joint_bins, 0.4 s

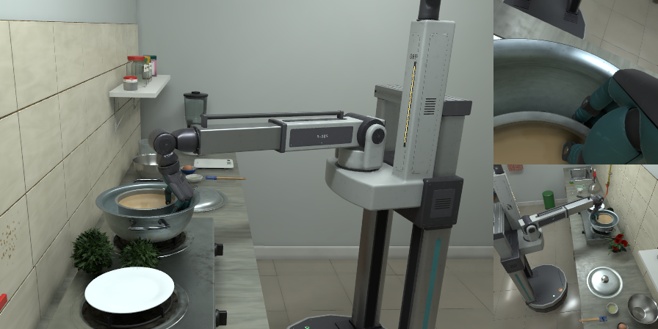R joints -11 91 258 0 -106 -142, 738 102 208, 32 -32 -89, -84 33 -43, 7, tips 15 38 121, 21 60 122, 4 61 123, -13 57 119, -28 59 108. Torso joints 714. Base. Camera 920 1499 756, -28 -92 -28, -96 28 3

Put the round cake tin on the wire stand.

126 140 122 124 123 130 58 128 127 128 129 130 128 128 129 128 128 131 128 128 135 128 128 128 128 128
